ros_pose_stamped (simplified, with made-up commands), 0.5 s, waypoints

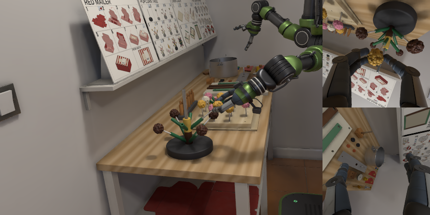R 458 -506 308, 68 -52 -52, 41 -31 86, 126, tips 0 -75 146, 12 74 147, -12 74 147. L 416 475 177, 82 -33 -46, 25 94 -22, 31, tips 0 24 144, 12 -24 146, -12 -24 146. Base. Camera 191 1496 507, 38 -88 -29, -92 -36 -12
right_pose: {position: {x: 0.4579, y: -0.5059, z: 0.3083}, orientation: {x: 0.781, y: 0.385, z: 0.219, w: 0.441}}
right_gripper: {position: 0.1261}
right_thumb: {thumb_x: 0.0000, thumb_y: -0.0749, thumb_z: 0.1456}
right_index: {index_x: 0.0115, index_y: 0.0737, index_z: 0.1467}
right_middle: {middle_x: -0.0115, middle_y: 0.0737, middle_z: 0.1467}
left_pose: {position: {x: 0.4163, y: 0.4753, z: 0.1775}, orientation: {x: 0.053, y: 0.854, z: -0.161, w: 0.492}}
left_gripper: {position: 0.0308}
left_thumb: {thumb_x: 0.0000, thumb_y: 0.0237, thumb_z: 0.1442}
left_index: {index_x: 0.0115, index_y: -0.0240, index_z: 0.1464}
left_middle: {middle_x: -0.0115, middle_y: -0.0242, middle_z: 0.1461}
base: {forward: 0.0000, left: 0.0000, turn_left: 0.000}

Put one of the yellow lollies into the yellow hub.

right_pose: {position: {x: 0.4578, y: -0.5056, z: 0.3084}, orientation: {x: 0.779, y: 0.388, z: 0.220, w: 0.442}}
right_index: {index_x: 0.0115, index_y: 0.0736, index_z: 0.1468}
right_middle: {middle_x: -0.0115, middle_y: 0.0736, middle_z: 0.1468}
left_pose: {position: {x: 0.4366, y: 0.4814, z: 0.1611}, orientation: {x: 0.074, y: 0.853, z: -0.174, w: 0.487}}
left_gripper: {position: 0.0163}
left_thumb: {thumb_x: 0.0000, thumb_y: 0.0142, thumb_z: 0.1415}
left_index: {index_x: 0.0115, index_y: -0.0156, index_z: 0.1444}
left_middle: {middle_x: -0.0115, middle_y: -0.0158, middle_z: 0.1441}
base: {forward: -0.0003, left: 0.0003, turn_left: 0.000}
